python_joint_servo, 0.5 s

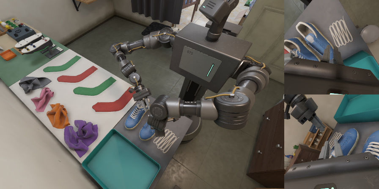R joints 55 57 -72 133 -23 -18 -73, 465 -108 179, 42 82 -40, 64 -58 -51, 16. L joints 109 -1 -116 79 -70 36 -59, 515 30 171, -22 -1 -98, 72 67 -17, 12. Torso joints 719. Base. Camera 767 147 920, -41 -39 -83, -65 76 -4
right.servo_j([0.963, 0.997, -1.252, 2.316, -0.397, -0.308, -1.268])
right.gripper.move(0.016)
left.servo_j([1.902, -0.020, -2.023, 1.377, -1.216, 0.627, -1.023])
left.gripper.move(0.012)
torso.move(0.719)
base.move(0.000, 0.000, 0.000)

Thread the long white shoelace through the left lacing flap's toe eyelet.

left.servo_j([1.706, -0.128, -2.084, 1.062, -1.263, 0.637, -0.482])
